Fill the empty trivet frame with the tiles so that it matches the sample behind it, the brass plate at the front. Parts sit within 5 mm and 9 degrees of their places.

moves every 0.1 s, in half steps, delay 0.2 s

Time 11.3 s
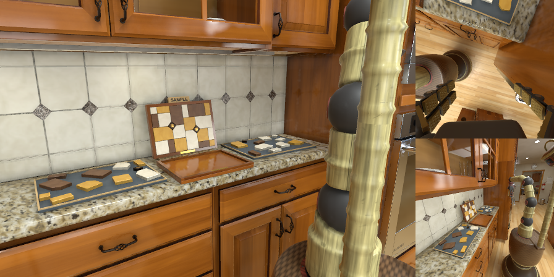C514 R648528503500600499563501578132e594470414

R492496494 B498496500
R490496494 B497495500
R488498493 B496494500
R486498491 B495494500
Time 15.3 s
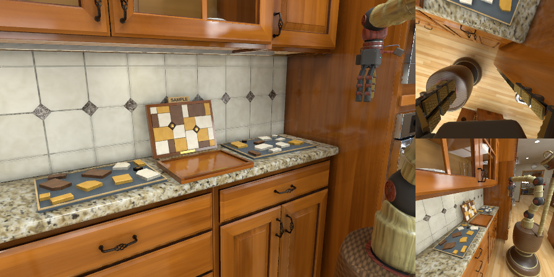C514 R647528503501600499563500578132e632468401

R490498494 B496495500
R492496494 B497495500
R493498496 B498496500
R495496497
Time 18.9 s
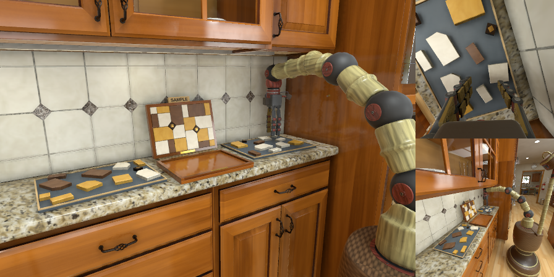C514 R578572587501600499476502597064e612500488

R487496513502496501500
R495496503
hold
R501496498
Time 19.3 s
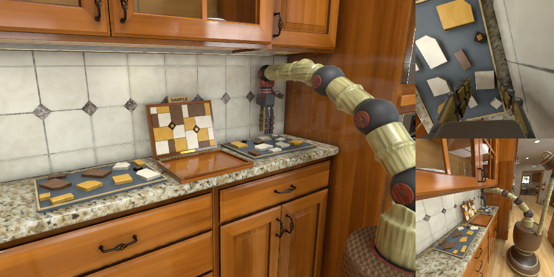C514 R572572594500600499470501595064e608509495

hold
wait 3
R501492494
R503492493
hold
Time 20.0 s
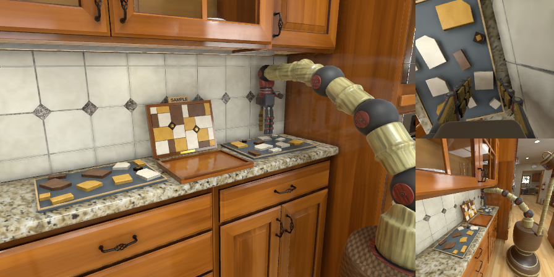C514 R572572594500600500469500595064e608509495

hold
hold
R499508496
R501520496502498500500
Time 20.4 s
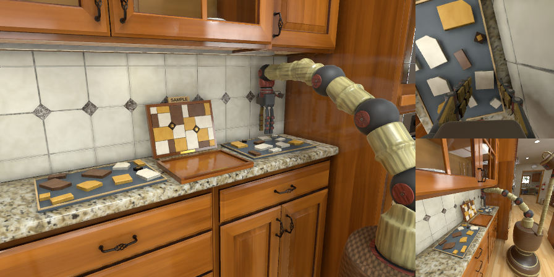C514 R572572594500600500469500595064e608508495

R501530496
R501530496
R499524496
R499516496
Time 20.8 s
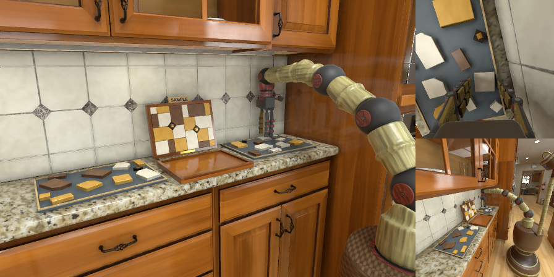C514 R572576594500600500469500595064e608508494

hold
R501498496
hold
R501496498500500500487
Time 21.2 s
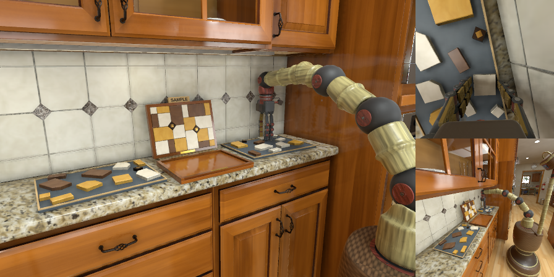C514 R572580594500600500469500595064e608508494

hold
hold
hold
hold
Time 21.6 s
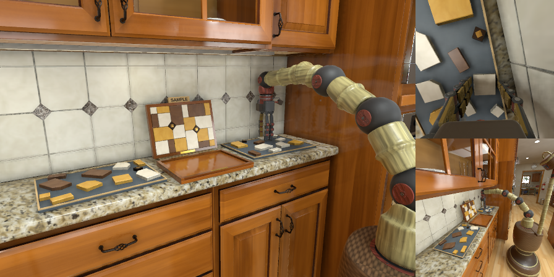C514 R572580594500600500469500595064e608508494

hold
hold
hold
hold
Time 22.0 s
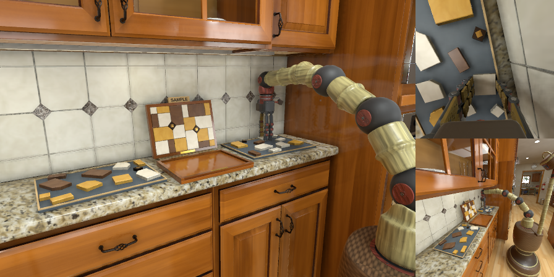C514 R572580594500600500469500595054e608508494

R501496496500500500495
R501490496
R501480496
R500468492
R498462484
R497468468
R495478450500498500500
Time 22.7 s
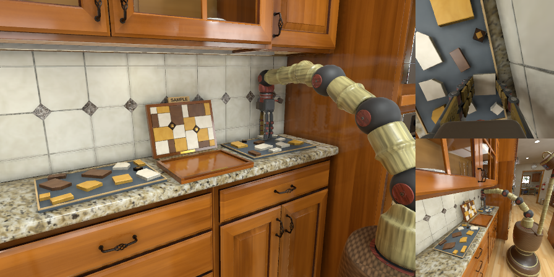C514 R572577593500600500469500595054e608508494

R490488429500496500500
R485490409500496500500
R480492398500496500500
R477494392500496500500
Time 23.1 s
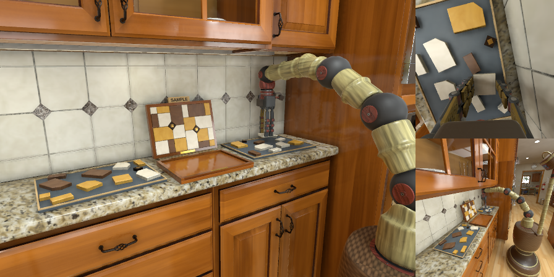C514 R571573585500600500467500595054e609500486

R471494392498496500500
R465496393498494500500
R460496396
R454496398498494500500
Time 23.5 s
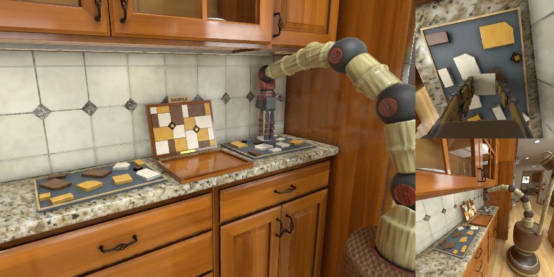C514 R566573564500600501465499594054e611488469

R448496399
R442494402498494500500
R438496408
R432496411498496500500
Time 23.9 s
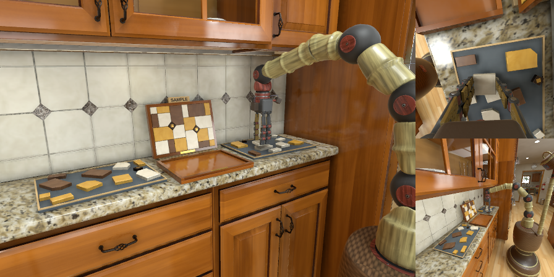C514 R557573543500600501461499592054e611481455

R427496416498496500500
R424494419498494500500
R422496422498494500500
R421496424500494502500
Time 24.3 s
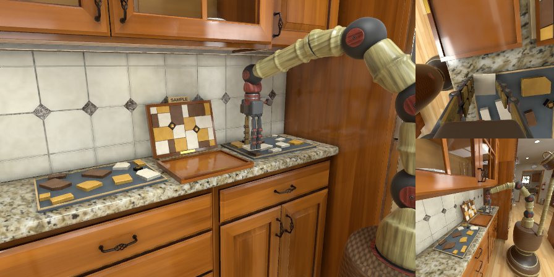C514 R543573525500600501459500591054e609479447

R417496427500496502500
R416496429499496502500
R416496431498496500500
R417496433498494500500
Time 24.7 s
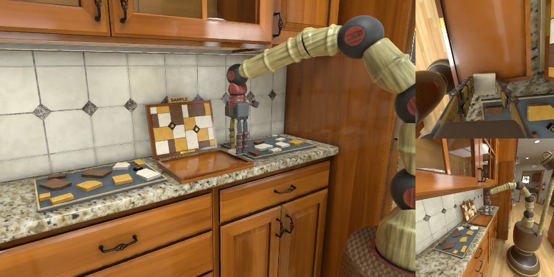C514 R527573510501600501455499589054e604479442

R416494431499494502500
R418496431499494502500
R420496428
R421494426500496502500
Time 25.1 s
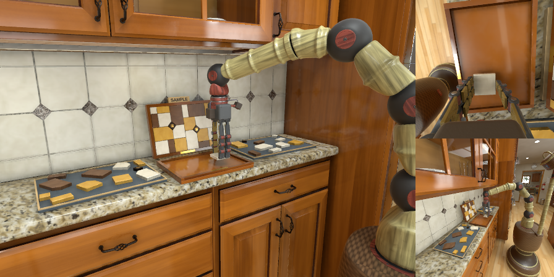C514 R509572496501600500452500588054e595481440

R428496426500496502500
R437496431499494502500
R449498440
R460496452
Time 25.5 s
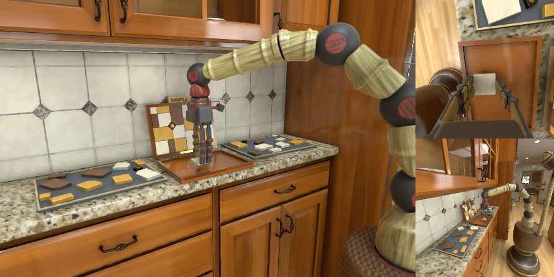C514 R492572481501600501450499586054e586484436

R473496463500498500500
R486498476500498500500
R495498487
hold
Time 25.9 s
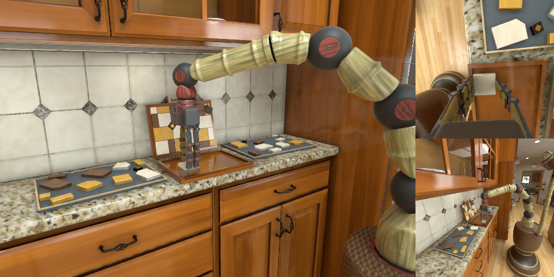C514 R483572470500600501448500585054e581486434

hold
R502496501
hold
hold
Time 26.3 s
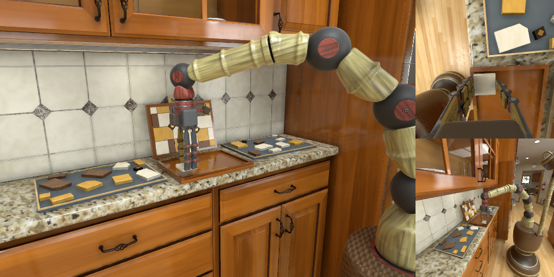C514 R482573469500600501447500585054e580487433

hold
R504496501
R505496505
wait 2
R504496499
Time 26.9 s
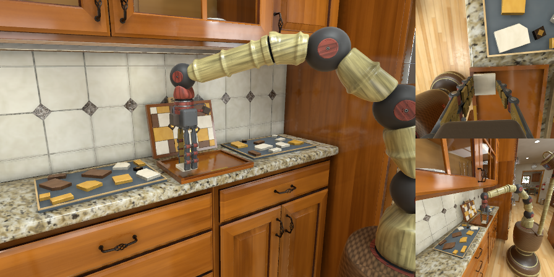C514 R482573469500600501447500585054e580487433

hold
hold
R502500500
R502504500
